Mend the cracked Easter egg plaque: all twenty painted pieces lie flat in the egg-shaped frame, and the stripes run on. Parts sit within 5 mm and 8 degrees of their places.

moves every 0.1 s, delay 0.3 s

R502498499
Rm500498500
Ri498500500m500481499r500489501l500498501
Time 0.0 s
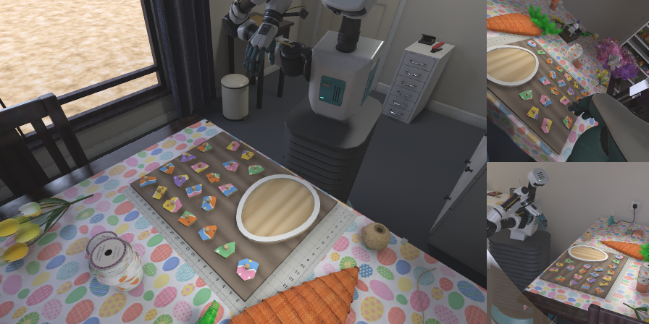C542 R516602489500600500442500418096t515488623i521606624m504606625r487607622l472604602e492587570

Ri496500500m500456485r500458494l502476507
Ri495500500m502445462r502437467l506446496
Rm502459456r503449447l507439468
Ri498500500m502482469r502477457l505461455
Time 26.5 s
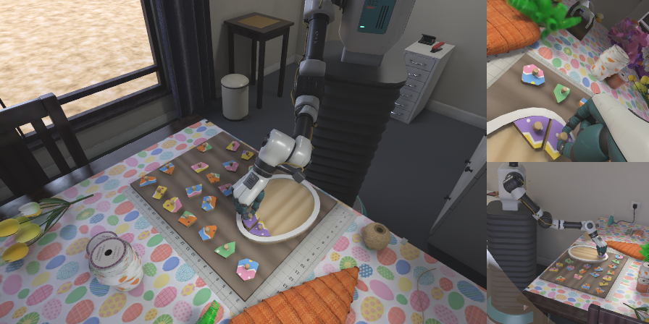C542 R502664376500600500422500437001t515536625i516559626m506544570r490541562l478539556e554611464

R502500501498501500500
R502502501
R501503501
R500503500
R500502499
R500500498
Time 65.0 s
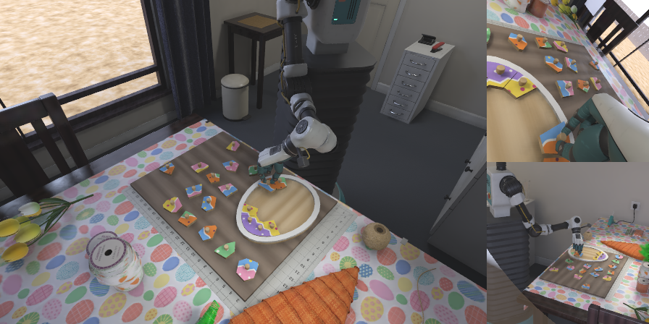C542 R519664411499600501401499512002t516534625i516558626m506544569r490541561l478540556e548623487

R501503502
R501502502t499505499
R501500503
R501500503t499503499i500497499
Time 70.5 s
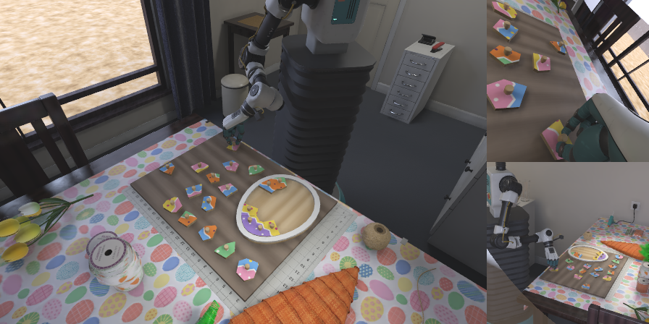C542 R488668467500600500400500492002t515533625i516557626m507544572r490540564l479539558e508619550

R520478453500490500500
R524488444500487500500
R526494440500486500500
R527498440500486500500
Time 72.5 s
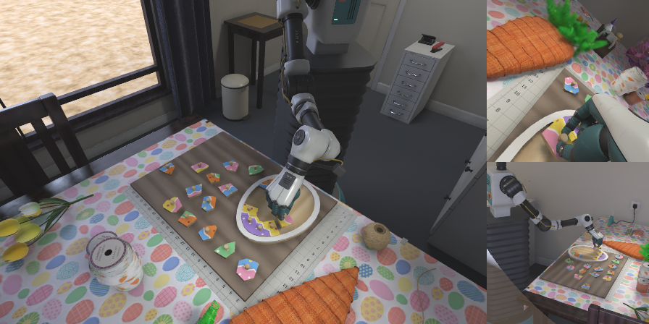C542 R527661371500600501435501424002t515534625i516558626m506544570r490541562l478540556e546613471

hold
hold
hold
hold
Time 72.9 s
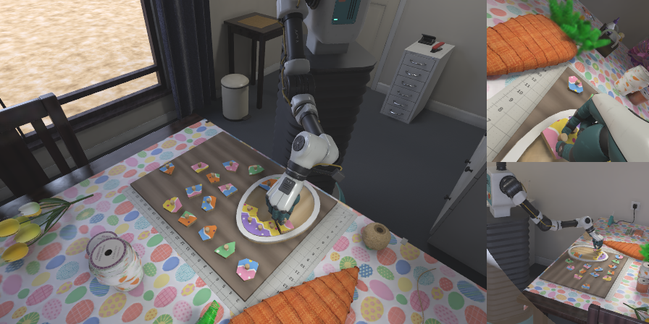C542 R527664371500600500434500424002t516534625i516558626m506544570r490541562l478540556e546612470

R501498502
R500498503
hold
Rt499504499
hold
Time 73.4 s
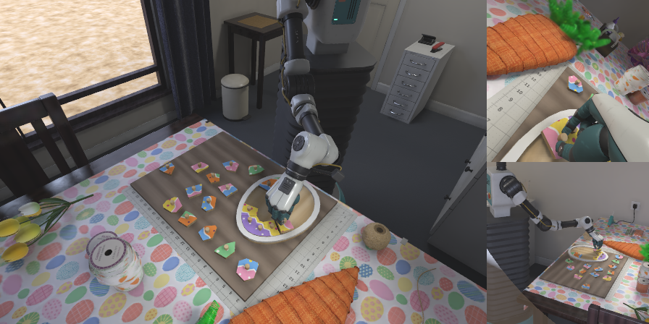C542 R527664371500600500434500425002t516534625i516558626m506544570r490541562l478540556e546612470

hold
R500499502501498499500
R500500503502496498500
R500502503502496498500
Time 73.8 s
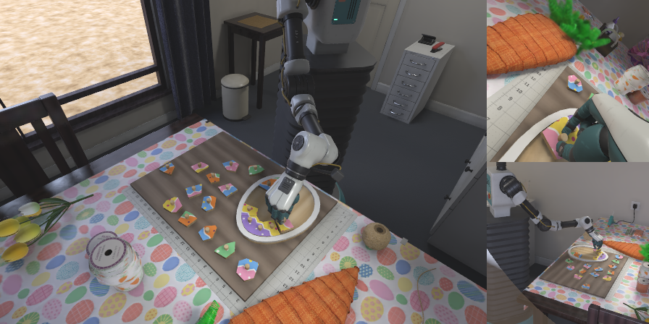C542 R526664371500600500434500425002t515534624i516558626m506544570r490541562l478540556e546613471

R500504501
R500504499
R500503498t501503499
R500501498t500501500i500499500
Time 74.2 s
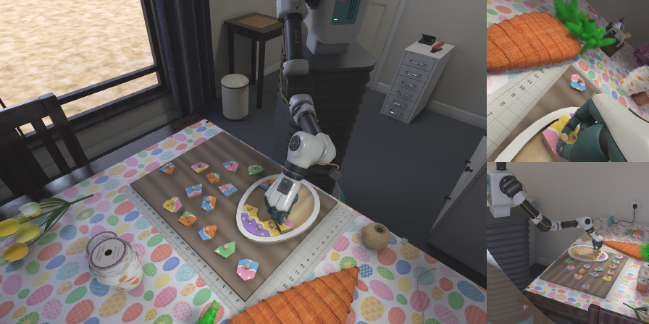C542 R526665372503600502438504422002t515534624i516558626m506544570r490541562l478540556e545613471

R500501500t500499500i500501500
Rt500497500i500503500
Rt500495500i499505500
Rt500494500i499507500m500500502r500500502l500500501
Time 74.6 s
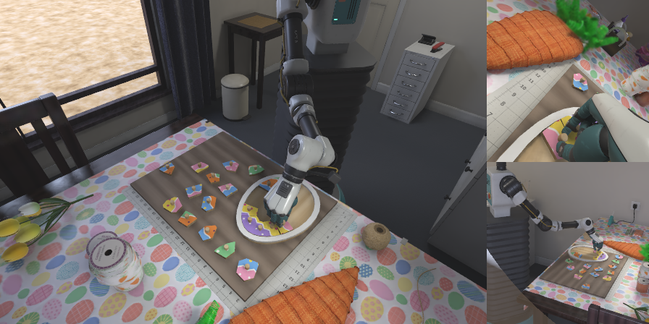C542 R526667371503600502438504422003t515533625i516558626m506544570r490541562l478540556e544612470

Rt500497500i499505500l500500502
Rm500500502
R501493501m500500502r500500502l500500502
R500484501
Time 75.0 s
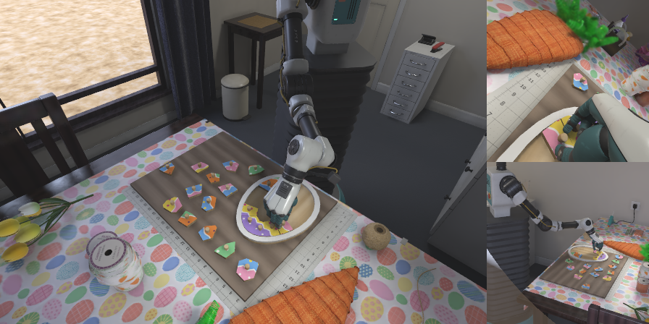C542 R526667371503600502438503422011t515528625i515564626m507544571r490541563l478540556e544612470

R490477503500501500500m500500502r500500502
R473475508500503500500l501499501
R455480512500505501500
R443488515500506501500
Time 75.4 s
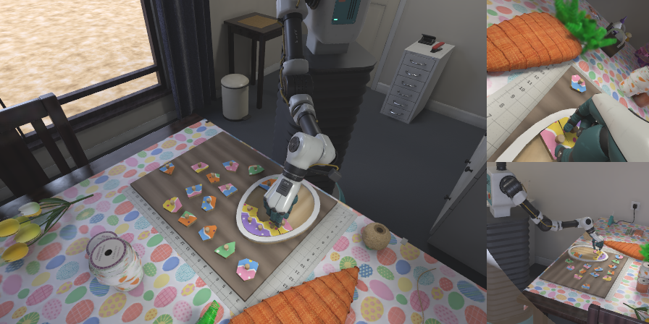C542 R526664371503600502438503422012t515528624i515566626m507544573r490541565l478540559e544612470

R437495517500506501500
R434497517499506500500
R435497517499506500500
R434497517499506501500
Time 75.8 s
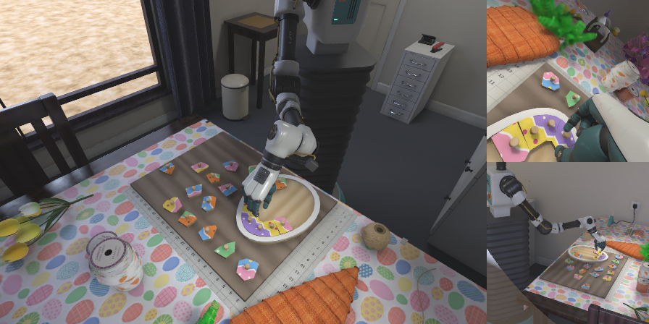C542 R507658376502600502432503426012t515528625i515566626m507544574r490541566l479539559e535614473

R435498517500507501500
R435498517500507501500
R435498517500507501500
R436498516499506501500
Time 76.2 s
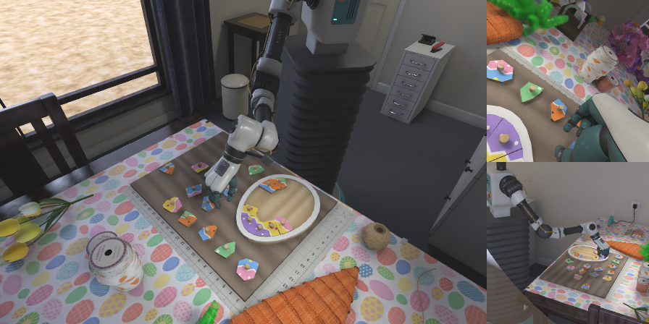C542 R480658383502600501427502432012t515528625i515566626m507544574r490541566l479539559e517614478

R443501515499505501500
R452506513499505501500
R466511510500504501500
R479513507
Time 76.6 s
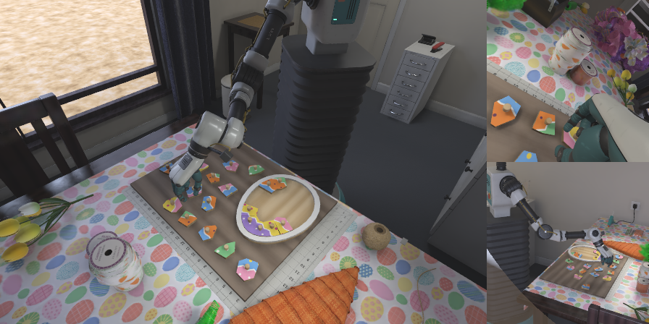C542 R454658389501600500421501439012t515528625i515566626m507544574r490541566l479539559e502609481

R491511504
hold
hold
hold
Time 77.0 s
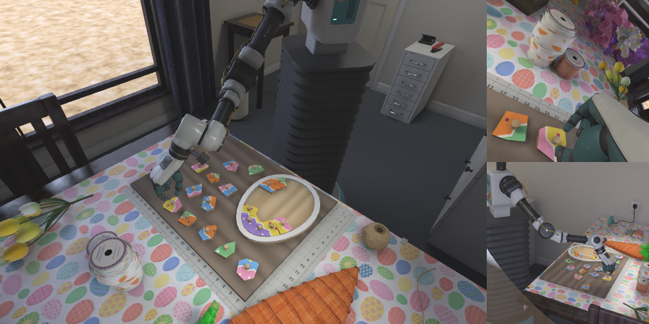C542 R441663393501600500418501443012t515528624i515566626m507544574r490541566l479539559e497605480

hold
R501498501
hold
R501500501
R502504501
R502508501t500504499i501496499
R501509501i501495499m500500498r500500498l500500498
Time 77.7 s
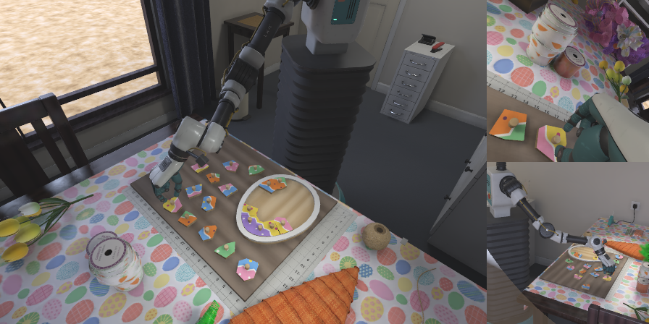C542 R441664393500600500418500443012t515528624i515566626m507544574r490541566l479539559e497605479

R501507501t500505500i501495500m500499500r500499500l500500501
R501504501l500500501
R501502501i500497501r500500501l500500501
Rt500504500i500495500
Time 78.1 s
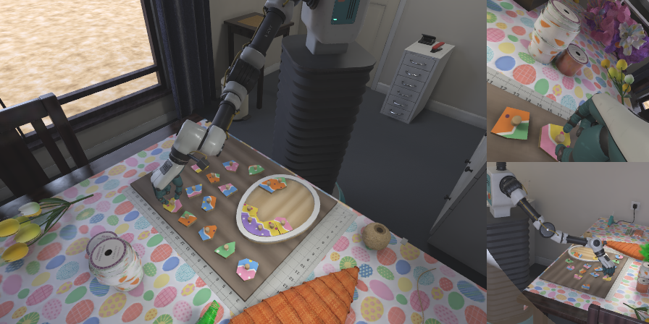C542 R441668393500600500418501443008t515530624i516563625m507544574r490541566l479539559e499605478

Rt500504500i500494500
Rt500501500i500497499
Rt500503499i501495498m500500499r500500499l500500499
R501498502m500500497r500500497l500500498
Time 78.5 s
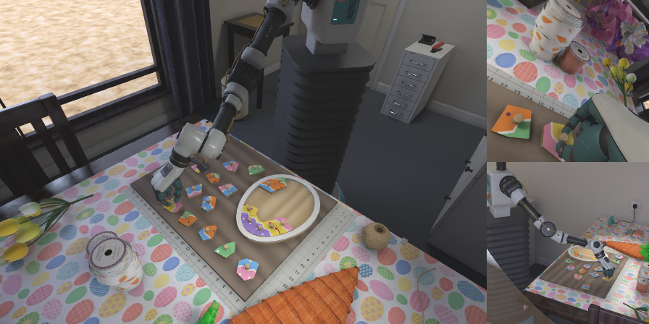C542 R441670393500600500418500443003t515534624i516559626m507543574r490540566l479539560e500605476

Rt501506499i501494499l500500497
R501492502i501495499m500500497r500500497
R501484501
R507474500500498500500
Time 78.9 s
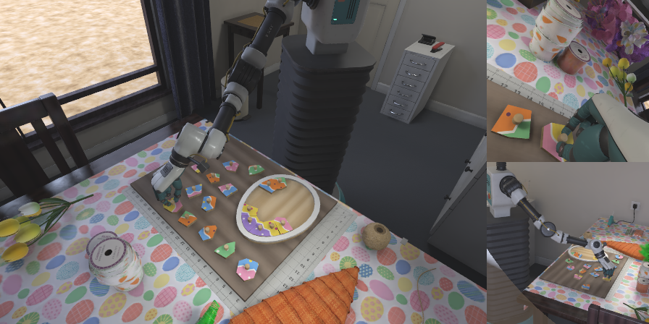C542 R441670393500600500418500443002t515534625i516557626m507543573r491540565l479539559e500605476

R518468499500495500500
R534469498500490500500
R549477496500485500500
R559487494500482500500
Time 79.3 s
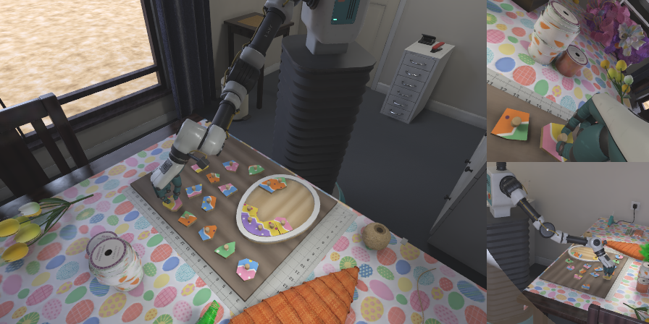C542 R442665392500600500419500442001t515534625i516557626m507543570r491540562l479539557e498605479

R563494492500481500500
R564497492500480500500
R563498493500480499500
R563499493500480499500
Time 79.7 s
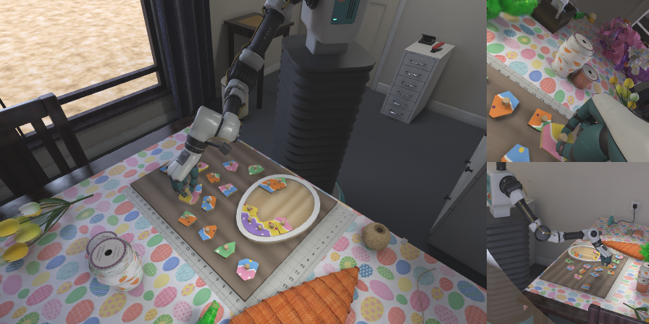C542 R459656391500600500430500428001t515534625i516558626m507543570r491540562l479539557e499610486

R563498492500481499500
R562499492500481500500
R560500493500481500500
R554505495500483500500
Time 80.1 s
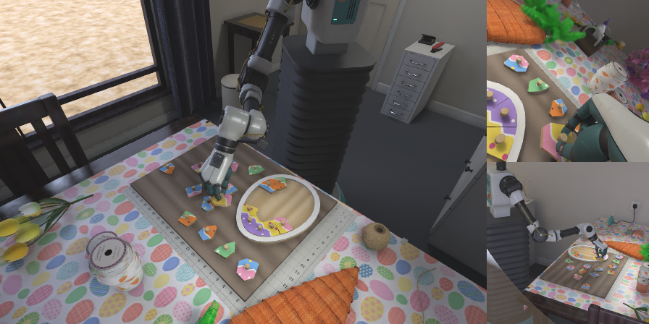C542 R484656387500600500452500412001t515534625i516558626m507543570r491540562l479539557e509617487

R543511496500487499500
R529516497500491499500
R515517499
R506512500499498500500
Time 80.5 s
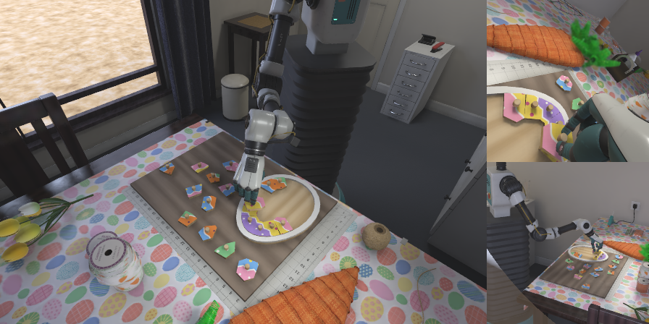C542 R507657383499600500476500403001t515534625i516558626m507543570r491540562l479539557e522620486

hold
R501500501
hold
hold
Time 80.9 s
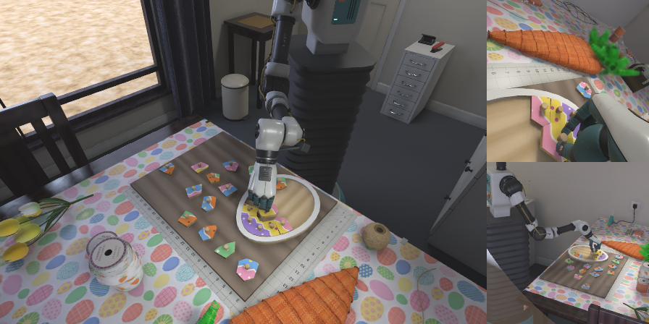C542 R515663382500600500485500401001t515534625i516558626m507543570r491540562l479539557e527621485

R499500500501501500500
R498501500501502500500
R499502500
R500503501500501500500
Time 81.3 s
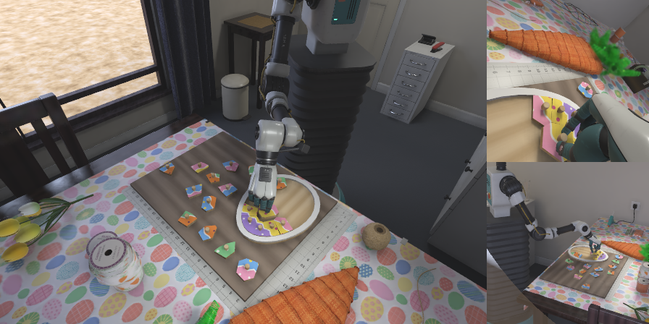C542 R515664382500600500485500401001t515534625i516558626m507543570r491540562l479539557e527621486

R501503500
R500502499
R500500498
R499500498t500504499i500496499m500500499r500501499l500501499
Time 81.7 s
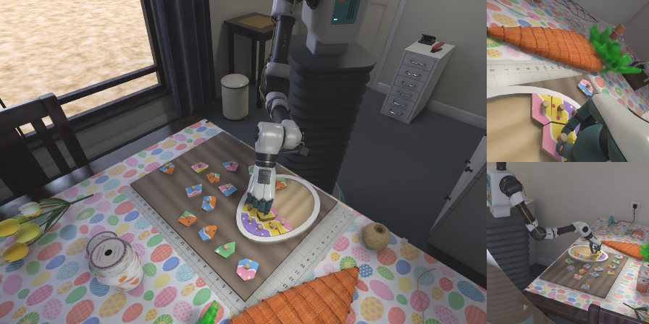C542 R515666382500600501483501401001t515534625i516558626m507543570r491540562l479539557e527621485

R500500499t500501500i500499500r500501500l500500499
R500501501t500499500i500501500m500500501r500499500l500500501
Rt500497500i500503500m500500501r500499501l500499501
Rt500495500i500505500
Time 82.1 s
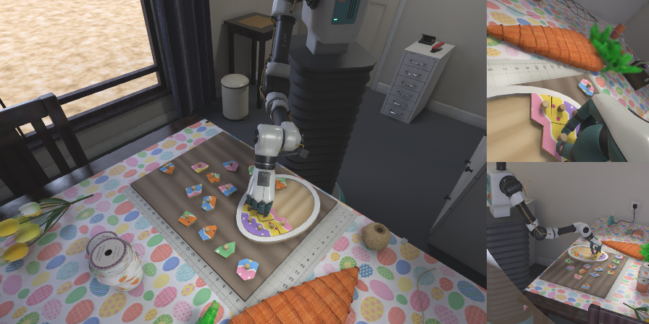C542 R514667381500600501483501401001t515534625i516558626m507543570r491541562l478540556e528620484

Rt500493499i499508499m500500502r500500502l500500501
Rt500496499i499506499l501500502
Rt500499499i499503499m500500502
Rm499500502r499500502
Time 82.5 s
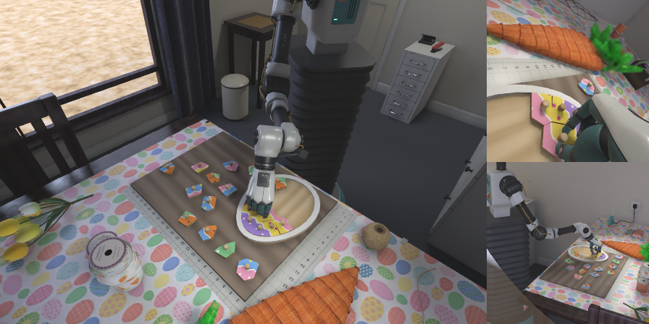C542 R514667381500600501483501401007t515530625i516562626m507543571r491540563l478539557e528620484

R501494501t500501500l500500501
R501485501
R493478504500501500500
R481476509500502500500
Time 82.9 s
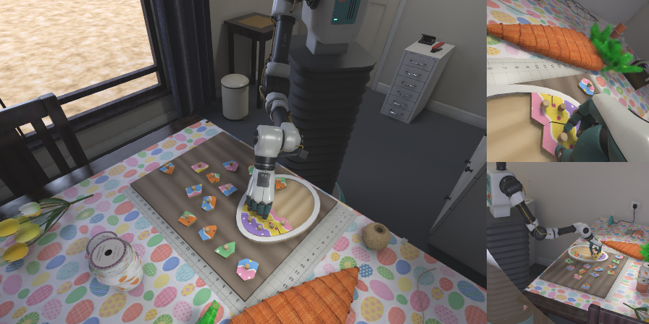C542 R514667381500600501483501401012t515528624i515566625m506543573r490540565l479539559e528620484

R466480517500504500500
R454486522500506500500
R446492526500507500500
R445496526500508500500
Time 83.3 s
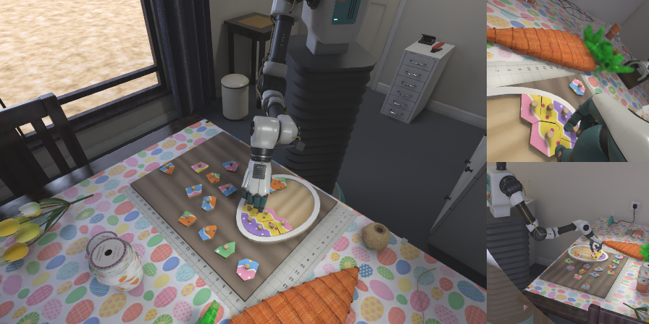C542 R509660383500600501481501402011t515528624i515566625m506543574r490540566l479539559e524620485

R445498527500508500500
R444498527500508500500
R445499526500507501500
R447499525499507501500
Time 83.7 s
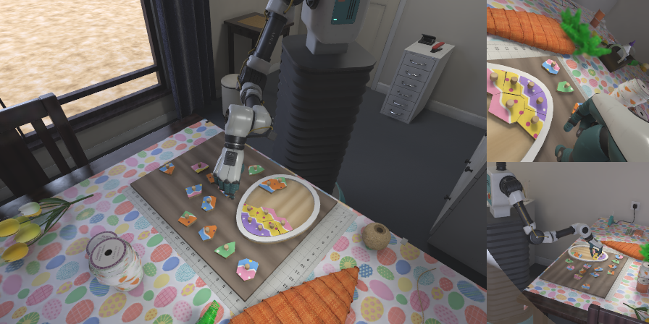C542 R488657393501600501471501404011t515528624i515566625m506543574r490540566l479539559e506619494

R454503522499506500500
R462508518500505500500
R473512513500504500500
R484514508
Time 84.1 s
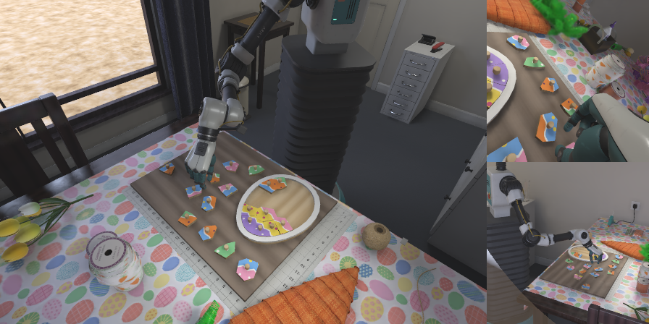C542 R466658404500600500462500408011t515528624i515566625m506543574r490540566l479539559e488610505

R494511504500501501500i500499500
hold
hold
hold
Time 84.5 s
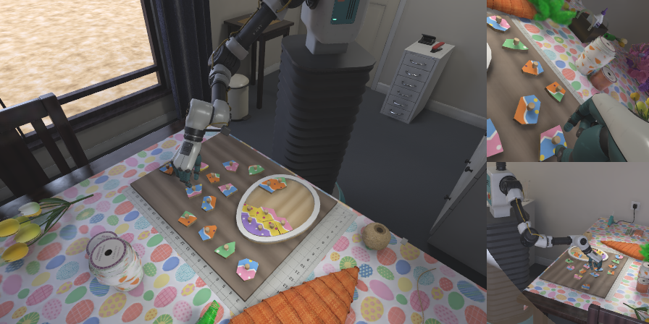C542 R456663408501600500458500409011t515528624i515566625m506543574r490540566l479539559e481606510

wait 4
R502498500
hold
hold
hold
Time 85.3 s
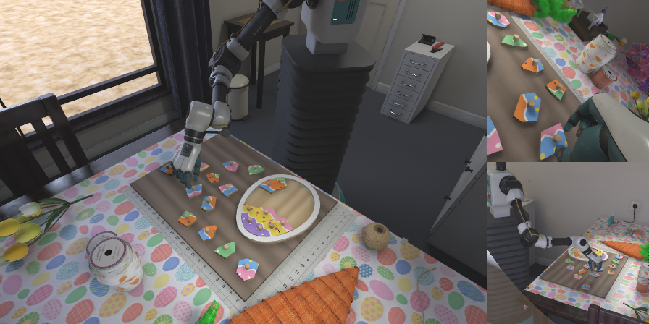C542 R456664408500600500458500409011t515528624i515565625m506543574r490540566l479539559e482607510

R500503499
R500508498
R500510498t500503499i500497499m500500499r500501499l500500499
R501509500t500504500i500496500m500500501r500501501l501500500
R501506501r500500501
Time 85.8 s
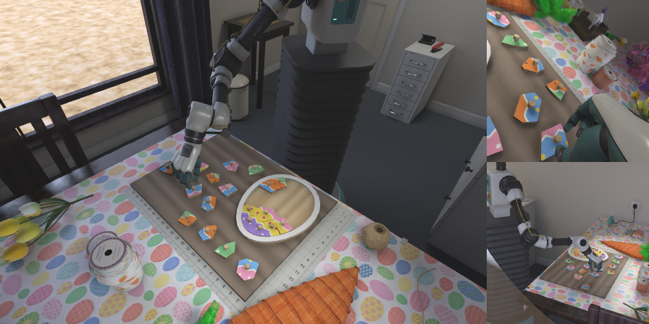C542 R456665408500600500458500409011t515528624i515565625m506543574r490540566l479539559e483607509

R501504501l500500501
Rt500503500i501496500
Rt500504500
Ri500496500
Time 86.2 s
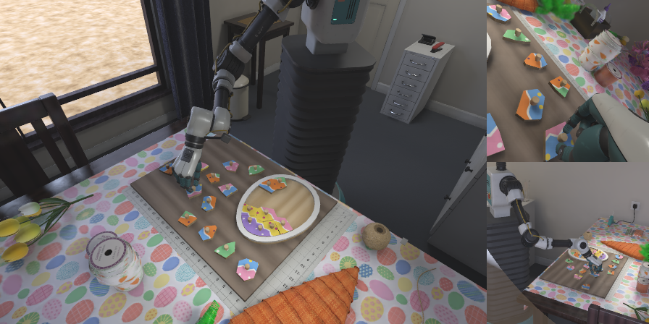C542 R456669408500600500458500409006t515532624i515562625m506543574r490540566l479539559e485609508

Rt500499500i500499500
Rt500502499i500497499m500500498r500500498l501500499
R501494500m500500497r500500497l501500497
R501485500t500505499i500497499m500500497
R507475500500504500500m500500497r500501498
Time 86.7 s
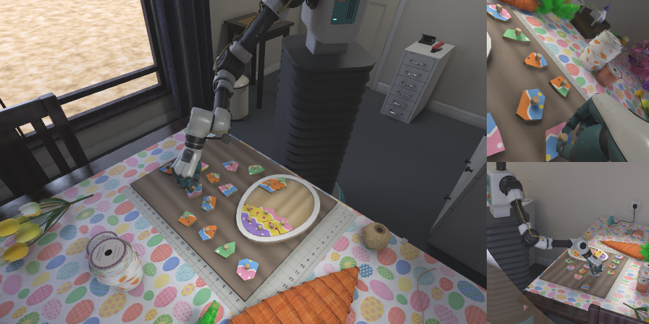C542 R456669408500600500458500409002t515534624i516559626m506543575r490540566l478539560e486609508

R517468500500509500500r500501498l500501498
R532470499500516500500m500500498
R545477497500524500500
R554487496500529500500
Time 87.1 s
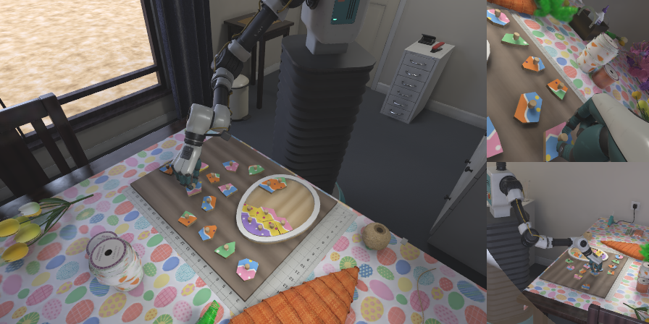C542 R457665408500600500456500410002t515534624i516558625m506543572r490540563l479539557e484608509

R557494496500531500500
R557498496501531500500
R558500496501531499500
R557500496501530500500
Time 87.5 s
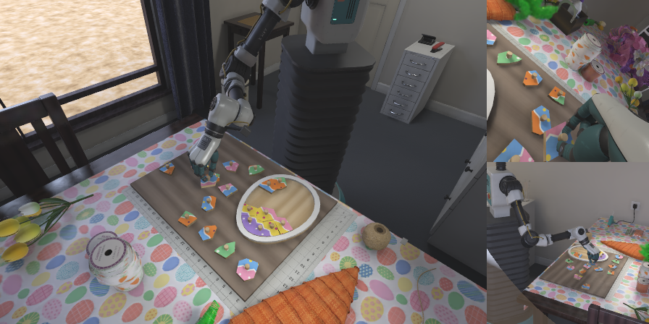C542 R472656407500600500432500427002t515535624i516559625m506544570r490541562l479540556e495616505

R555501496501529500500
R549505497500526500500
R540511498500521500500
R528517499501515500500
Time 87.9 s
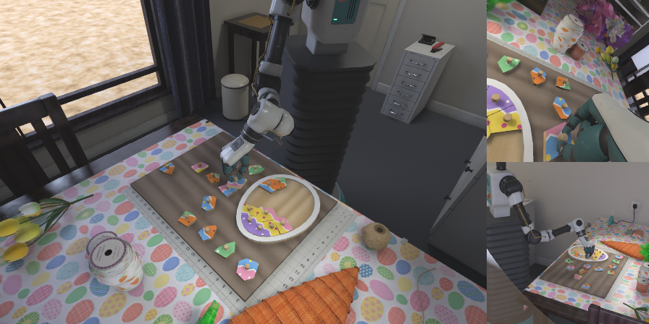C542 R494656405500600500408500462002t515535624i516559625m506544570r490541562l479540556e524624493

R515517500501508500500
R506513501
R501506501
hold
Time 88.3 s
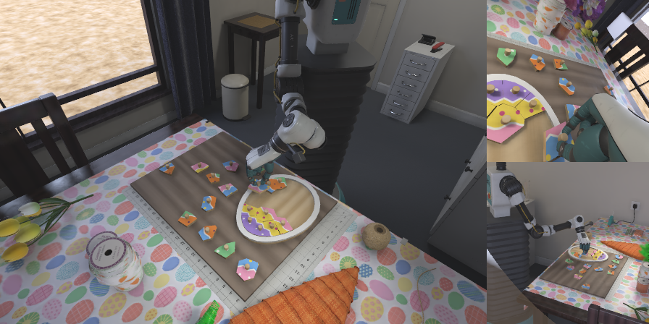C542 R511660403500600500400500491002t515535624i516559625m506544570r490541562l479540556e541622485

hold
R501498501
R501498501499500500500
R502499501
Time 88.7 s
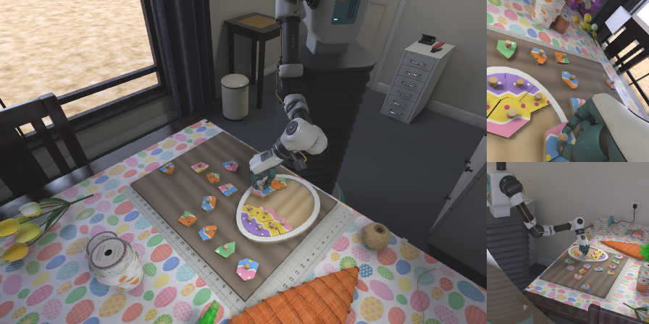C542 R512664403500600501400500494002t515535624i516559625m506544570r490541562l479540556e542622485

R502501501498499501500
R502503502
R501504502
R501503502
R500503503t500502499
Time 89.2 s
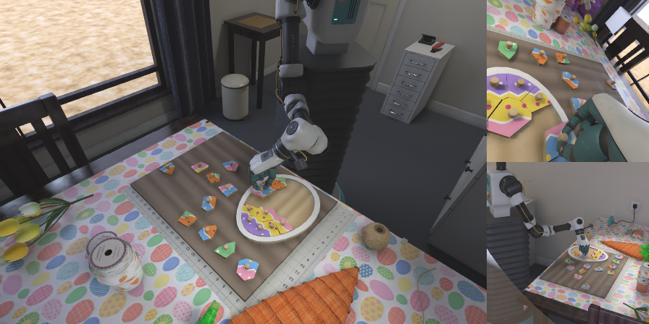C542 R512664403500600499400499493002t515535624i516559625m506544570r490541562l479540556e543622485

R500502503t500501500i500499500
R501501502t500499500i500501500
Rt500497500i500503500
R501499501t500495500i499505500
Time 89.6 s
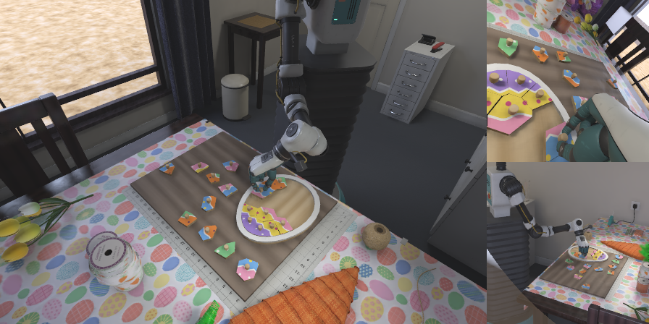C542 R512667404499600499400499493002t515534624i516559625m506544570r490541562l479540556e543623487

hold
Ri499504500m500500502r500500502l500500501
Rl500499502
R501493501m500500502r500500502l500499503
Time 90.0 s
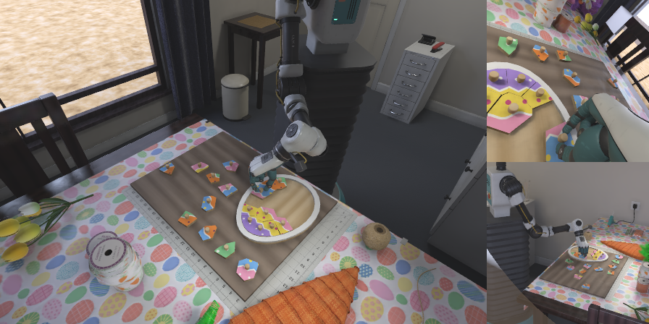C542 R512667404499600499400499493007t515530624i515562625m506544570r490541562l479540556e543623487

R500485501i500501500m500500502r500500502
R492478502500502500500m500500502r500500502
R478477505500504500500m500500502l501500501
R462481508500507500500
R451489510501508500500
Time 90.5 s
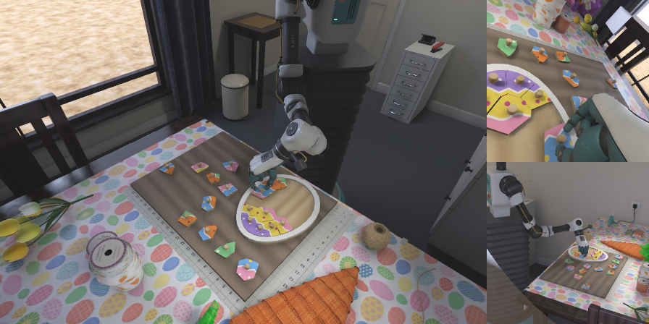C542 R512665404499600499400499493010t515529624i515565625m506544572r490541564l478539559e543623487

R450497510501508500500
R457506509501507500500
R470511507501505499500
R483513504500503500500
